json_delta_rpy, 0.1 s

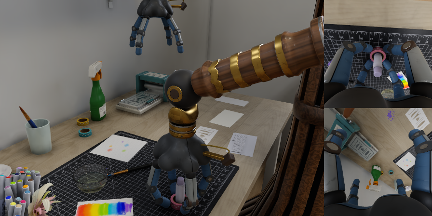R 521 -7 1037, 0 0 -100, 0 100 0, 195, tips 0 -110 179, 109 0 179, 0 109 179, -109 0 179. L 167 436 771, 0 0 -100, -74 67 0, 48, tips 0 34 178, 34 0 178, 0 -34 178, -34 0 177. Camera -100 965 1251, 48 -79 -38, -85 -52 1

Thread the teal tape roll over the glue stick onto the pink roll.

{"left": {"grip": 0.28}}
